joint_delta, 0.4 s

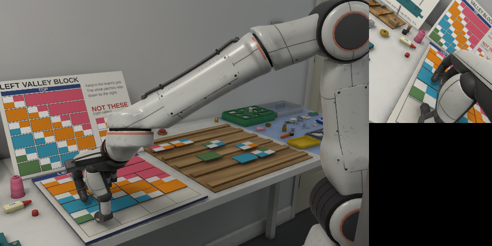R joints -52 4 119 -69 49 77, 490 359 26, 13 -1 -99, 99 -1 13, 40, tips 22 22 162, 22 105 162, 9 62 96, -15 60 84, -31 58 76. Torso joints 316. Base. Camera -243 666 479, 75 -60 -30, -62 -78 2

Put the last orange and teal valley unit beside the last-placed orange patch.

R592453518563447399494t499505500i500500500m500499509r500499507l501498506 B500500500
